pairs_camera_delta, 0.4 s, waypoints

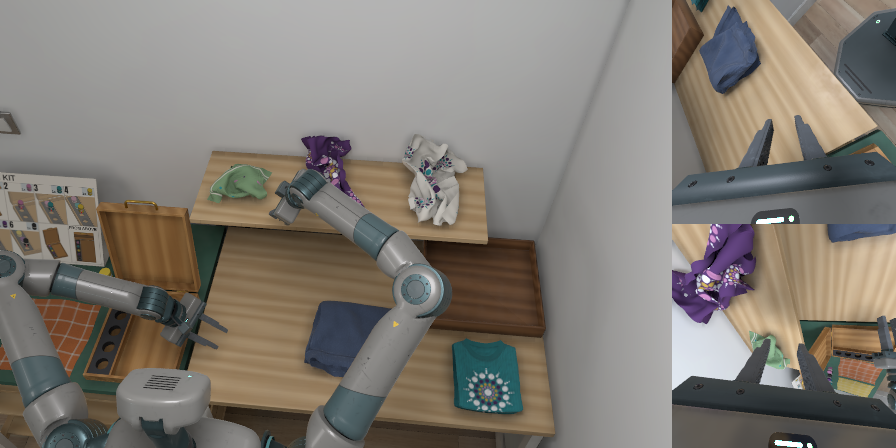R -144 -50 1588, -34 10 94, -47 84 -26, 50. L -330 315 1712, 49 46 74, -49 85 -21, 40. Base. Camera 1637, -1 -64 -76

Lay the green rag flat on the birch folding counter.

R: position x=-33 y=-110 z=+120 rotation rx=-4.0 ry=+4.2 rz=+28.0 | L: position x=+0 y=+0 z=+0 rotation rx=+0.0 ry=+0.0 rz=+0.0 | base forward=+0 left=+0 turn_left=+0.0
